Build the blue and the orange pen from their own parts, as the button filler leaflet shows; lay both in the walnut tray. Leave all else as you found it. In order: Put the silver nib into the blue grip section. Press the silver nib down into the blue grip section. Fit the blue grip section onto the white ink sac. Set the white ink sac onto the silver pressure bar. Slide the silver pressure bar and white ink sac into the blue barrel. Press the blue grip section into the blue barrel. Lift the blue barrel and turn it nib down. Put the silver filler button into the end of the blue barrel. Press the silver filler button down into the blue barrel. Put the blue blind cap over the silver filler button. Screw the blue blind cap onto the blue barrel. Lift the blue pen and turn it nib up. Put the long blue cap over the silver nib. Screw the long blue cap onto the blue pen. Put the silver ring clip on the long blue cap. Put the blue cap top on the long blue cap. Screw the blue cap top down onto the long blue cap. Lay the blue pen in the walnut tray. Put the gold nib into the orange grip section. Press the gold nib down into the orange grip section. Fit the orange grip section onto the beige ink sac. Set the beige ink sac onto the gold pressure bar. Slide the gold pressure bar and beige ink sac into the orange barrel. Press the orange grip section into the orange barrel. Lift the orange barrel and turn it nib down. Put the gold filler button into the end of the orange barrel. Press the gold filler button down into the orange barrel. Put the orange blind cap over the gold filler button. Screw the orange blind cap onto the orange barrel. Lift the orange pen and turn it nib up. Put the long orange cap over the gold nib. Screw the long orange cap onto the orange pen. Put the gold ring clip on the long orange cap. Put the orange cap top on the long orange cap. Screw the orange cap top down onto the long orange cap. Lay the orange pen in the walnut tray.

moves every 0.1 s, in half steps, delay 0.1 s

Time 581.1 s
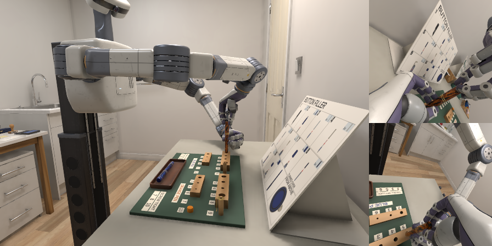C512 R540544459498600501458498591009t514534624i524559625m506557625r491540560l479539554e490492395 L541563460442499418419492558009t514466624i524443626m505442625r490457556l478459551e511510560

R498498500498602500500t502511497r500501498l500501498e458472415
R498498502500600500500m500495498e463444434 Le500500498
R500498502502590500500l500501499e472426458
R500500500500578500500r499501499
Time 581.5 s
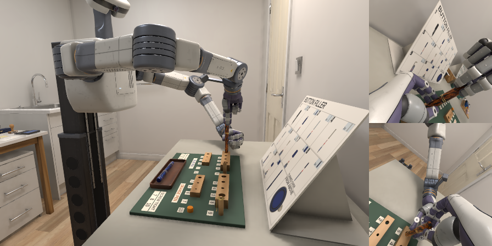C512 R540544459497600501529500596009t514534624i524558625m506557625r491540558l479540552e482486377 L541563460442499418419492558009t514466624i524443626m505442625r490457556l478459551e511509560

R500498500500570500500t502510497m500496498l500501499
R500500502500566500500t502509498i499496499r499501499l500501499
R498500502500564502500t502507498m500497499r500501499e499444518 Lt505476491i497514494
R498500502498564502500r500502499e505488511
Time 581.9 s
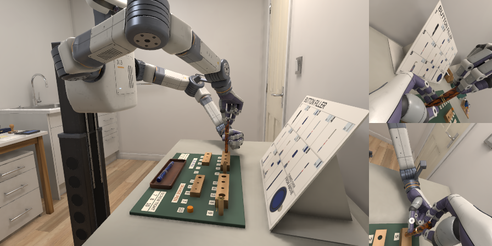C512 R540544459498600502575501566009t514534624i524559625m506557625r490541556l478542551e479468377 L541563460442499418419492558009t514466624i523443626m505442625r490457556l478459551e511510560

R500500500498572502500i499496499e511528508
R502500500498586502500t502508498
R502500500498596502500t502510497i499495498m500496498
R502498502498602502500t503511497m500495498
